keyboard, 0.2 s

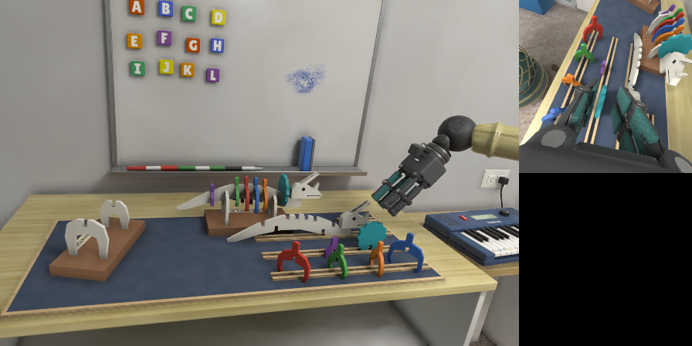R 342 338 841, -64 75 -15, -23 0 97, 33. Base. Camera 485, 3 33 94, 100 -8 0

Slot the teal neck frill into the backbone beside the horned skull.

> a8 f23 s2
